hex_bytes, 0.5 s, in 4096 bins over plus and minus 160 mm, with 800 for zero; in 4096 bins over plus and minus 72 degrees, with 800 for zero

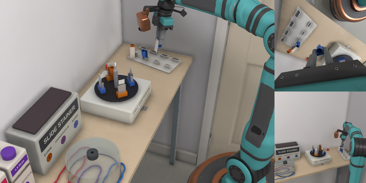R 95 748 1365, -13 99 -4, 37 0 -93, 24. Camera 943, 0 60 80, 100 0 0

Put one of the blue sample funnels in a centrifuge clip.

2C19E06F87FB8477F2FFF
